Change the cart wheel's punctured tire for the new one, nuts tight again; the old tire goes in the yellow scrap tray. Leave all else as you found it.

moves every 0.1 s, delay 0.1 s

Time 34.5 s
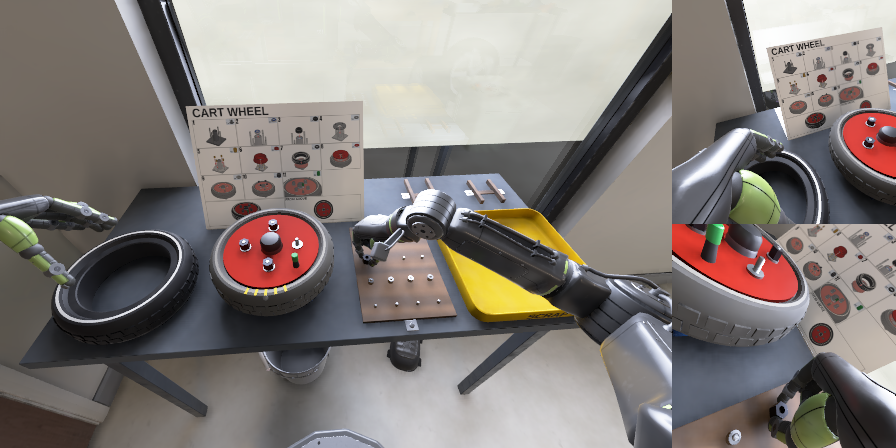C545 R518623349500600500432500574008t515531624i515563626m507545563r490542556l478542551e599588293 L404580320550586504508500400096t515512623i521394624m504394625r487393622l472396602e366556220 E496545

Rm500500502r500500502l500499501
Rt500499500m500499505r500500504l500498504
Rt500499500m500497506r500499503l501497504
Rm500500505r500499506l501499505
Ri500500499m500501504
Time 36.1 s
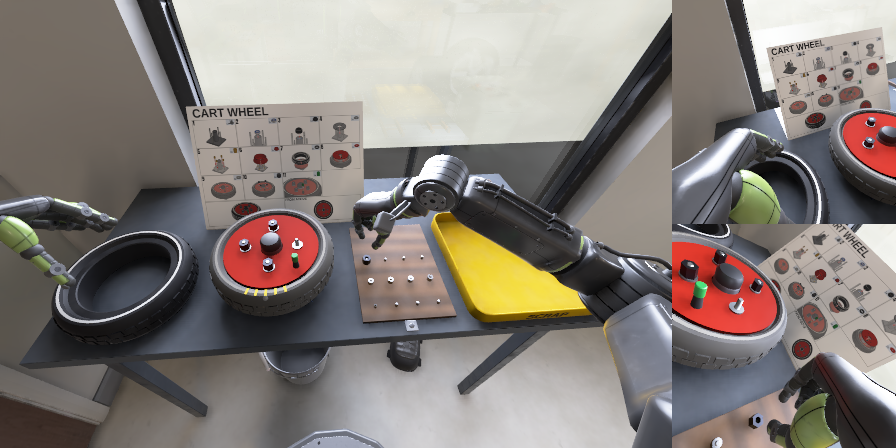C545 R516602349500600500433500574011t515528624i515566625m506544574r490540566l478539559e597579300 L404580320550586504508500400096t515512623i521394624m504394625r487393622l472396602e365556220 E496545

R469464495500503500500
R457477493500505500500
R450489492500506500500
R449497492500506500500
R449500491500505500500
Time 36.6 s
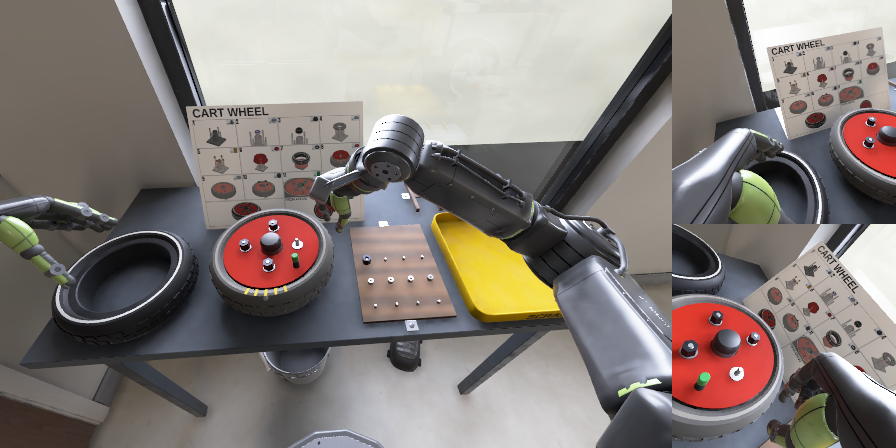C545 R493591346500600500440500580011t515528624i515566625m506544574r490540566l478539559e576574312 L404580320550586504508500400096t515512623i521394624m504394625r487393622l472396602e366556220 E496545

R449500491501506500500
R449500492501506500500e450493509
R450500492500505500500e451490506
R453500492501505501500
R459500493501505501500
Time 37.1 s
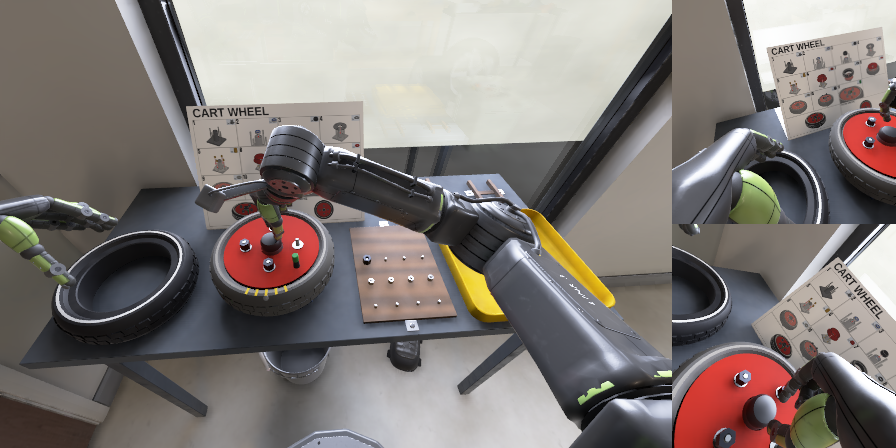C545 R465592342500600500448500586011t515528624i515566625m506544574r490540566l478539559e549570316 L404580320550586504508500400096t515512623i521394624m504394625r487393622l472396602e366556220 E496545

R470499494500504500500e469489499
R480499496e481485500
R491499498501501501500e491491500
Re497497500
hold
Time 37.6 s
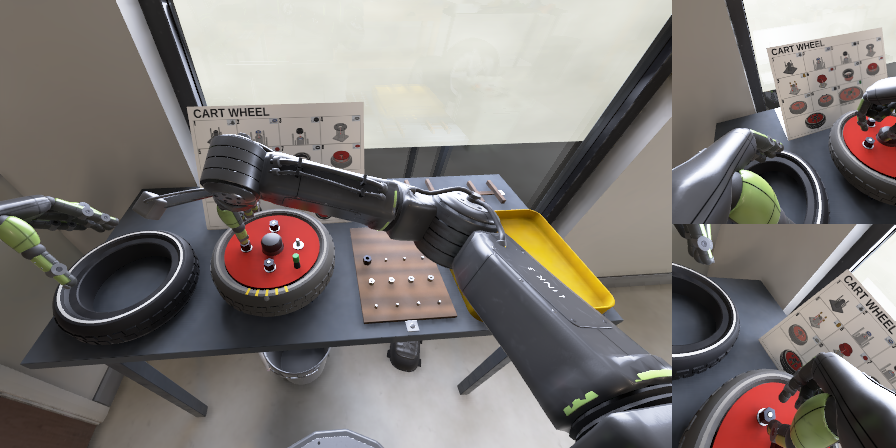C545 R454593340500600500452500588011t515528624i515566625m506544574r490540566l478539559e540566316 L404580320550586504508500400096t515512623i521394624m504394625r487393622l472396602e366556220 E496545

R502499499500500500500
R501500499
R500508499e502497501
R501517500e503498501
R502517500e503502500
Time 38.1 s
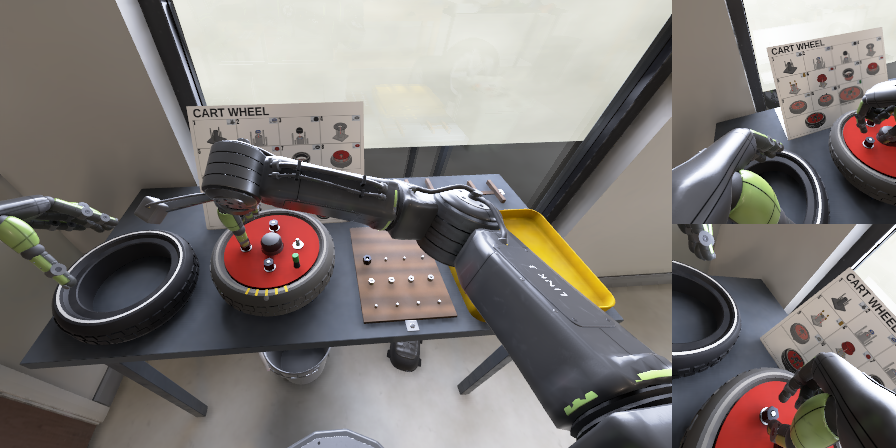C545 R454595341500600500452500588011t515528624i515566625m506544574r490540566l478539559e541565316 L404580320550586504508500400096t515512623i521394624m504394625r487393622l472396602e366556220 E496545

R503513499e502506499
R510507498e508506500
R515501496e511503501
R501499490e498499500
R482499487i500499500e481492499
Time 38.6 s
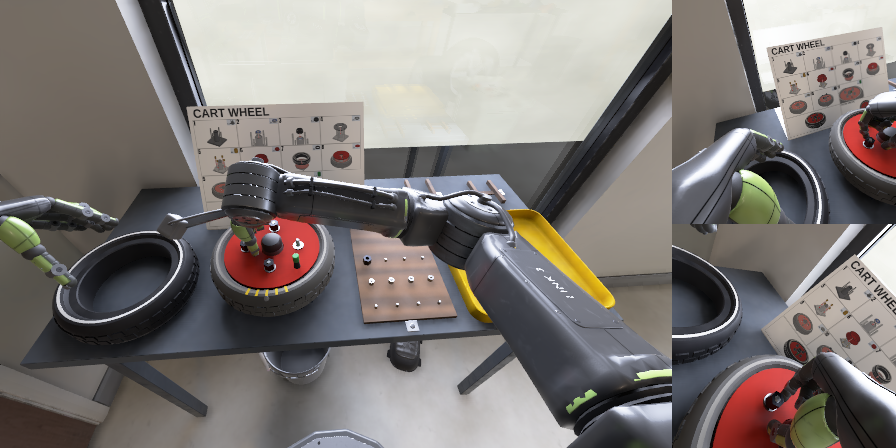C545 R458600340500600500452500588012t515528624i515567625m506544574r490540566l478539559e546568316 L404580320550586504508500400096t515512623i521394624m504394625r487393622l472396602e366556220 E496545

R476499496e477485499
R484499510i501494499e488479501
R506498519i500498500e506483503
R524498516e520494504
R526498501e522499503
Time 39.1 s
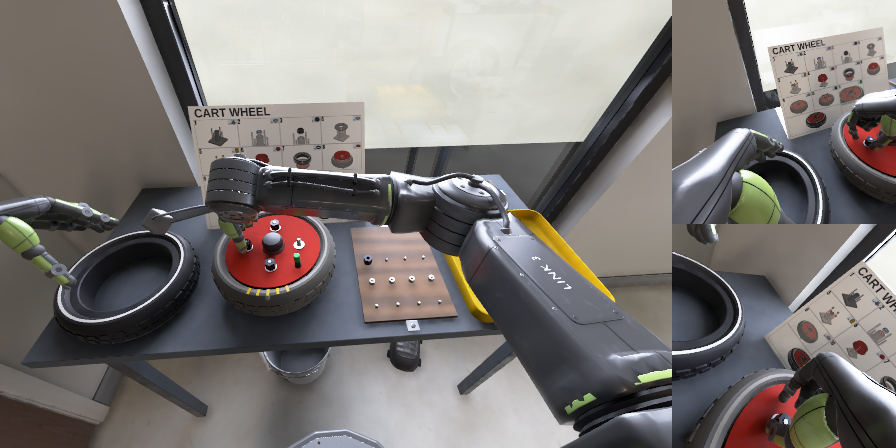C545 R453601343500600500452500588014t519525625i515566625m506544574r490540566l478539559e542561317 L404580320550586504508500400096t515512623i521394624m504394625r487393622l472396602e367556221 E496545

R518500487t495504499e514500502
R495498480t499502500
R479499483e478492498
R475498496e476487497
R485499511i501494499e485490498 Le500499500
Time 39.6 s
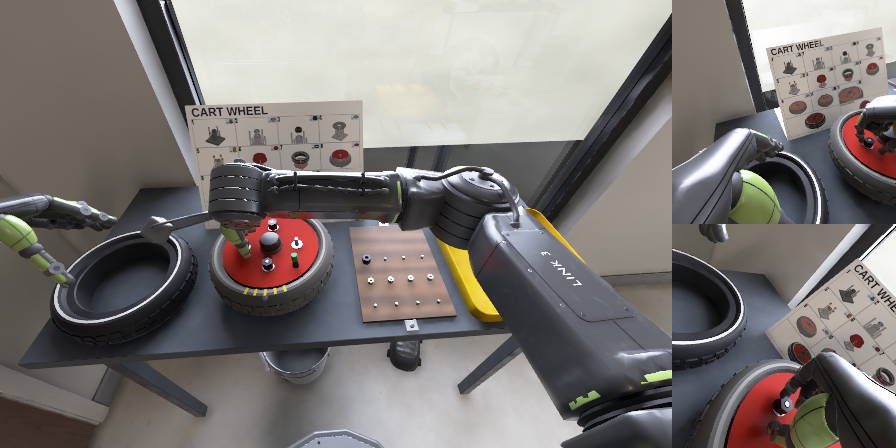C545 R452601338500600500452500588012t515528625i515567626m506544574r490540566l478539559e541557317 L404580320550586504508500400096t515512623i521394624m504394625r487393622l472396602e366556220 E496545

R507499519i500498500
R524499515
R526497501
R517499488t495504499
R495499480
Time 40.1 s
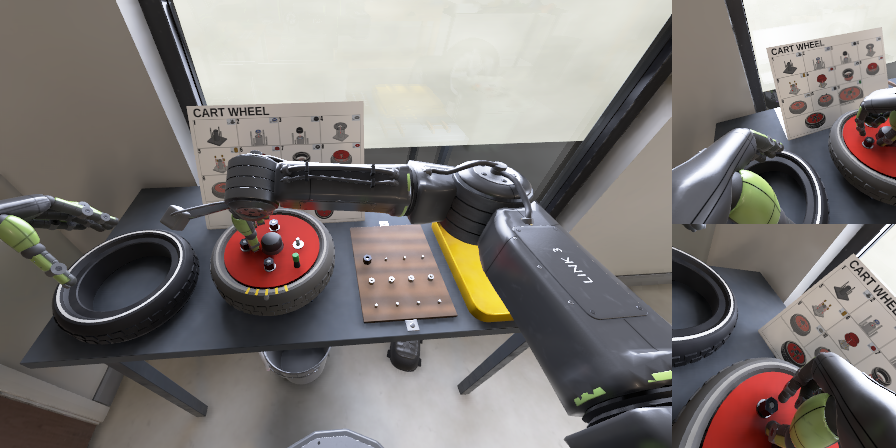C545 R458600342500600500452500588012t515527625i515566626m506544574r490540566l478539559e546556318 L404580320550587504508500400096t515512623i521394624m504394625r487393622l472396602e366556221 E496545

R478499483t500500499
R476499496t501500500
R485499510i501495499
R507498518e504496501
R524498515
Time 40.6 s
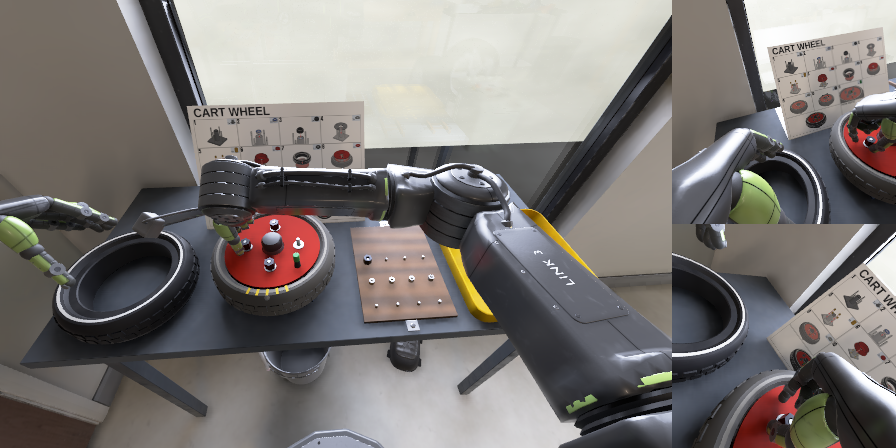C545 R451600341500600500452500588012t515528624i515565626m506544574r490540566l478539559e540556317 L404580320550586504508500400096t515512623i521394624m504394625r487393622l472396602e367556220 E496545

R526498502t498500500
R517499488t495504499i500501500
R495499479
R478499482t500501500
R476499496
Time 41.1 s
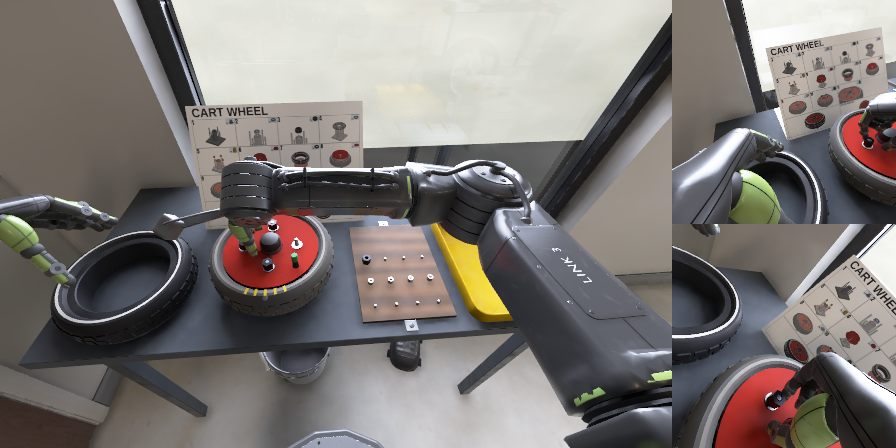C545 R456599339500600501452499588014t515528624i514570626m506544574r490540566l478539559e546556318 L404579320550587504508500400096t515512623i521394624m504394625r487393622l472396602e365556220 E496545

R486499511i501494499
R507498519i500498500
R524499515
R526499501
R517499488t495504499e513498501
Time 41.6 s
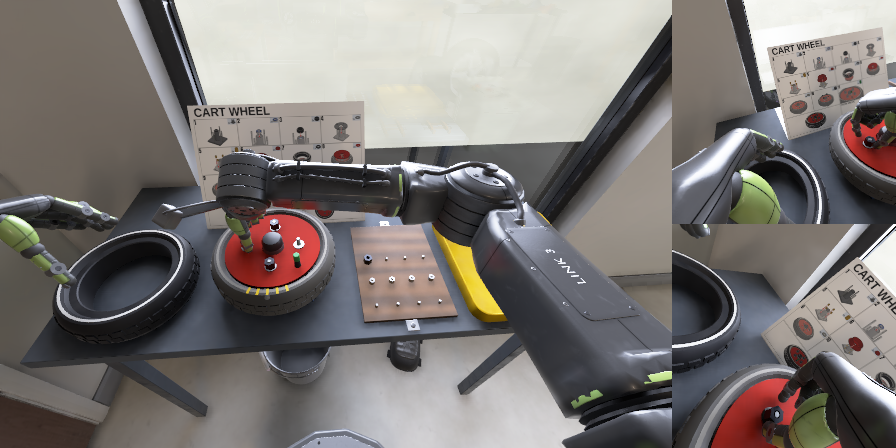C545 R457599343500600500452500588013t516527625i515566626m506544574r490540566l478539559e547557318 L404579320550586504508500400096t515512623i521394624m504394625r487393622l472396602e366556221 E496545

R495499480e492496499 Le500500499
R478499483e476498497
R476500496t501500500e475500497 Le500503500
R485498510i501494499
R507499518i500498499
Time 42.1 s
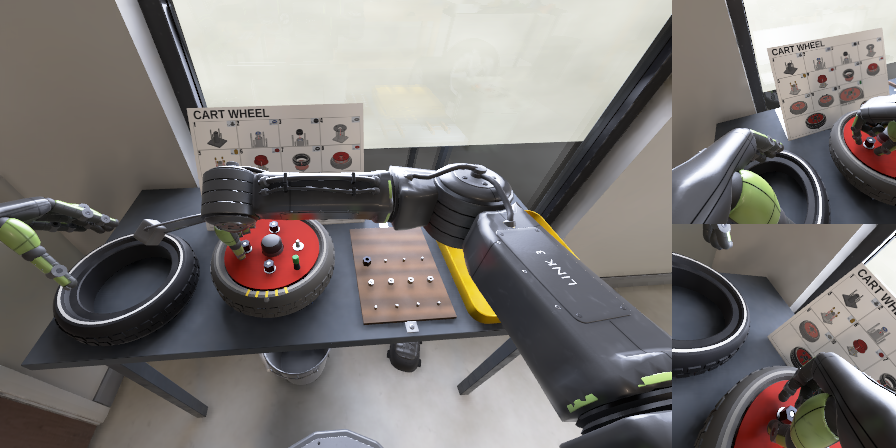C545 R451600340500600500452500588011t515528624i515566626m506544574r490540566l478539559e540556317 L404580320550586504508500400096t515512623i521394624m504394625r487393622l472396602e366556220 E496545

R523497516
R526499502t498500500i500501500
R518499488t495504499
R495499479
R478499483
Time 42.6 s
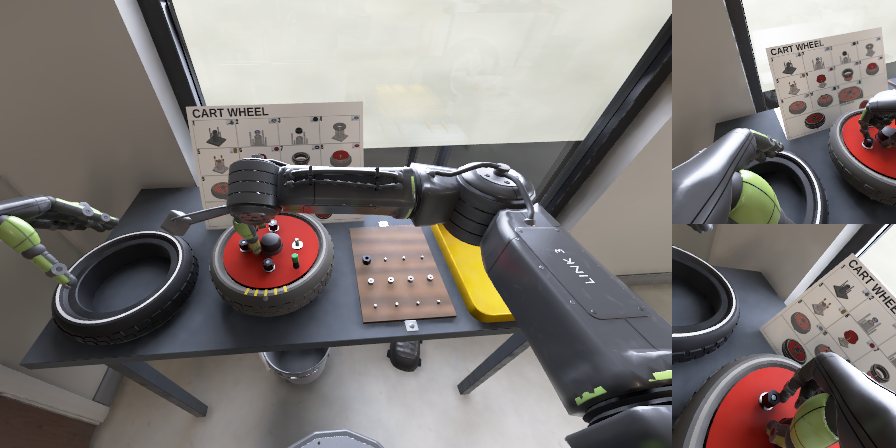C545 R457600339500600501452499588013t515528624i515568626m506544574r490540566l478539559e546557318 L404580320550587504508500400096t515512623i521394624m504394625r487393622l472396602e365556220 E496545

R476499496
R485499511i500494499e485495498
R507498518i500498500 Le500500500
R524498515
R526498502t498500500
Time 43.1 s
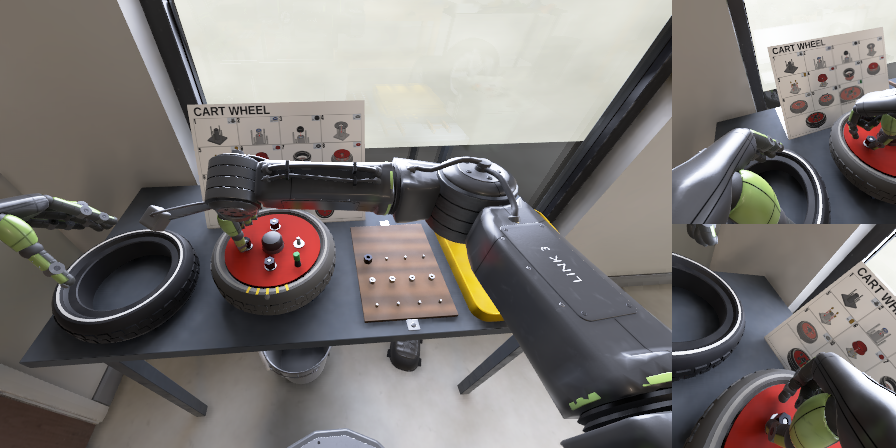C545 R455600343500600500452500588015t518524625i515566626m506544574r490540566l478539559e545555318 L405580320550586504508500400096t515512623i521394624m504394625r487393622l472396602e367556221 E496545

R517500488t496504499
R495499479
R479499483
R476499496
R485499510
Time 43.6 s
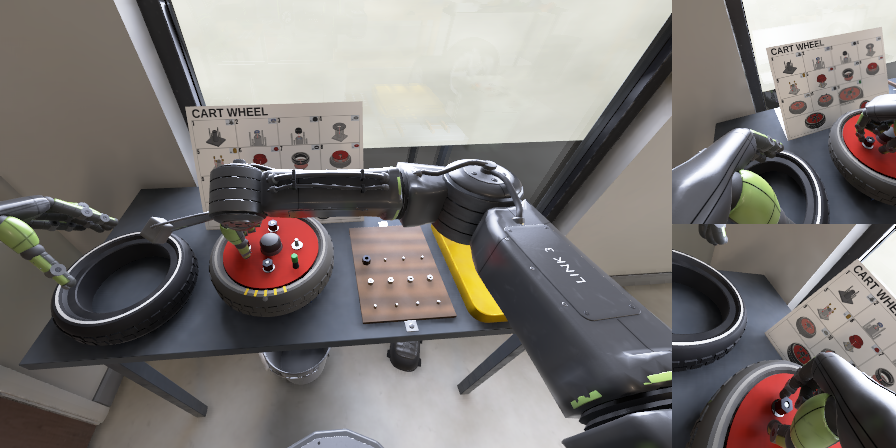C545 R452600337500600500452500588013t515528624i515568626m506544574r490540566l478539559e543555317 L404580320550586504508500400096t515512623i521394624m504394625r487393622l472396602e366556220 E496545

R507498519
R523498517
R520499511t498500500
R510499506t496505499
hold
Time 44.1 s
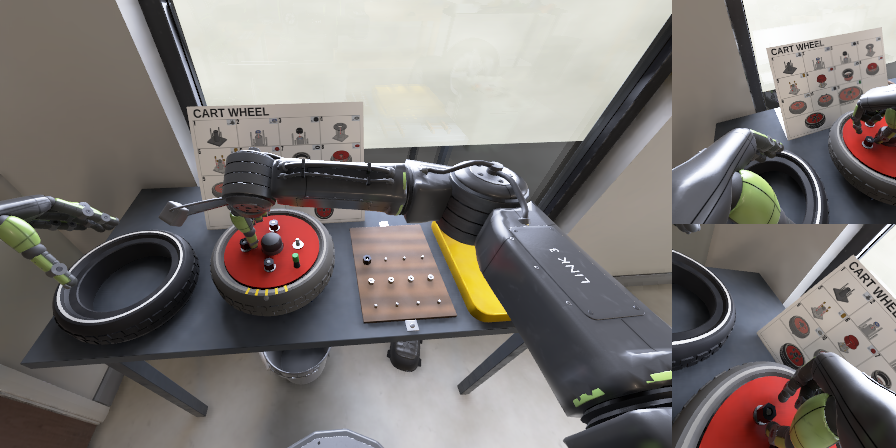C545 R456599345500600500452500588013t515527624i515566626m506544574r490540566l478539559e545556318 L404580320550587504508500400096t515512623i521394624m504394625r487393622l472396602e366556221 E496545

Rt500501500
hold
hold
R507499490
R509499480
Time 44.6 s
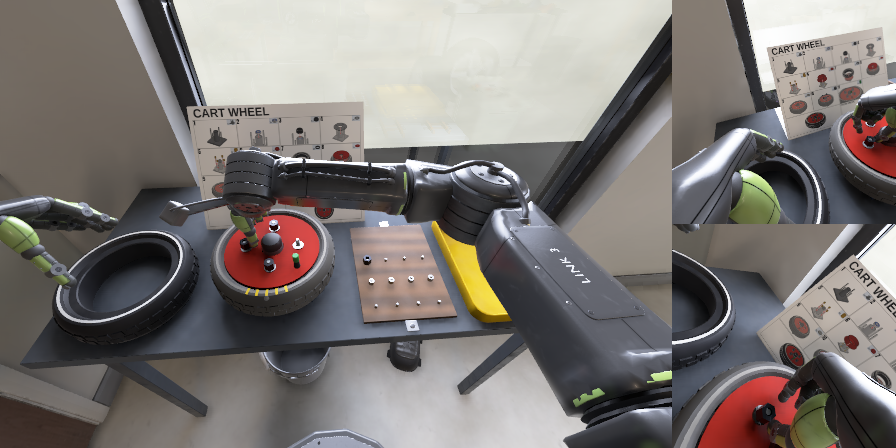C545 R457599345500600500452500588012t515528624i515566626m506544574r490540566l478539559e546556318 L404580320550586504508500400096t515512623i521394624m504394625r487393622l472396602e366556220 E496545

R495499478
R480499484
R476499497
R485499511i501494498
R506498518i500498499e504496501
